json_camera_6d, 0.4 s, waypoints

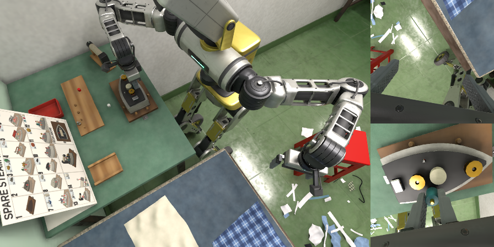R -221 -175 920, 1 43 90, -48 -79 38, 20. L 358 160 711, 1 43 90, -95 -27 14, 110. Base. Camera 863, -1 -43 -90
{"right": {"position": [-0.221, -0.175, 0.920], "rotation": [-0.877, 0.438, -0.196, -0.480, -0.790, 0.382], "gripper": 0.020}, "left": {"position": [0.358, 0.160, 0.711], "rotation": [-0.300, 0.864, -0.404, -0.954, -0.265, 0.141], "gripper": 0.110}, "base": [0.000, 0.000, 0.000]}

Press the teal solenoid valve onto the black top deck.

{"right": {"position": [-0.222, -0.171, 0.927], "rotation": [-0.878, 0.436, -0.198, -0.479, -0.791, 0.381], "gripper": 0.000}, "left": {"position": [0.358, 0.160, 0.711], "rotation": [-0.300, 0.864, -0.404, -0.954, -0.265, 0.141], "gripper": 0.110}, "base": [0.000, 0.000, 0.000]}
